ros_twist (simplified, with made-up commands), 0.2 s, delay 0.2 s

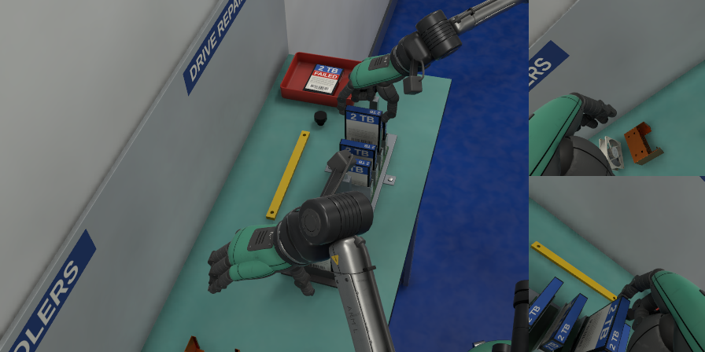R 487 -245 155, 3 0 -100, 100 -2 3, 40, tips 16 13 120, 16 92 125, 6 45 63, -10 43 56, -22 42 51. L 523 211 273, 0 0 -100, -100 0 0, 96, tips 15 12 123, 21 -106 124, 4 -106 125, -13 -107 122, -28 -104 102. Camera 304 638 1044, 27 -59 -76, -94 -32 -9

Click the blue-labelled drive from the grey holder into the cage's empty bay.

right_twist: {linear: {x: 0.000, y: 0.000, z: -0.028}, angular: {x: 0.00, y: 0.00, z: 0.00}}
right_gripper: {position: 0.025}
right_thumb: {thumb_x: 0.000, thumb_y: 0.000, thumb_z: 0.000}
right_index: {index_x: 0.000, index_y: 0.000, index_z: 0.000}
right_middle: {middle_x: 0.000, middle_y: 0.000, middle_z: 0.000}
right_ring: {ring_x: 0.000, ring_y: 0.000, ring_z: 0.000}
right_little: {little_x: 0.000, little_y: 0.000, little_z: 0.000}
left_twist: {linear: {x: 0.000, y: 0.000, z: 0.000}, angular: {x: 0.00, y: 0.00, z: 0.00}}
left_gripper: {position: 0.096}
left_thumb: {thumb_x: 0.000, thumb_y: 0.000, thumb_z: 0.000}
left_index: {index_x: 0.000, index_y: 0.000, index_z: 0.000}
left_middle: {middle_x: 0.000, middle_y: 0.000, middle_z: 0.000}
left_ring: {ring_x: 0.000, ring_y: 0.000, ring_z: 0.000}
left_little: {little_x: 0.000, little_y: 0.000, little_z: 0.000}
